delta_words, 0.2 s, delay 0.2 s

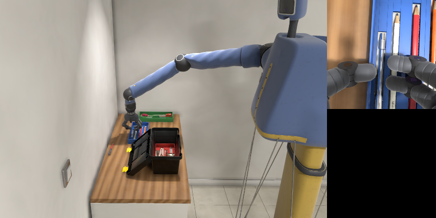R -226 1016 1981, 0 93 36, 100 1 -2, 13, tips 0 -18 159, 15 17 160, -15 17 160. Base. Camera 1061, 1 39 92, 100 -1 0

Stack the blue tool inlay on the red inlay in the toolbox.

R right 2 up 39 away 24 tipnear 7 ccw 1 open 27t500485501i500513500m500513500 B500500500
